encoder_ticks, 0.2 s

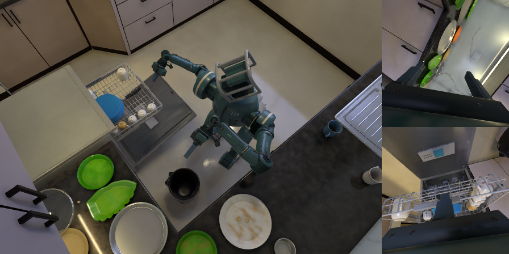R joints -42 27 89 115 79 -94 -30, 152 -607 672, 60 -10 -79, 17 98 1, 0. L joints 119 24 -78 110 52 -96 3, 504 45 1016, 94 1 -33, 32 23 92, 98. Torso joints 97. Base. Camera 787 322 2158, -32 -29 -90, -67 75 0
1568,2356,3058,3360,2941,979,1706,0,3402,2319,1157,3300,2644,951,2085,98,97,0,0,2048

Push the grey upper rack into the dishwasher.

1568,2355,3060,3360,2943,979,1704,0,3404,2319,1158,3302,2644,950,2086,98,97,11,-1,2047
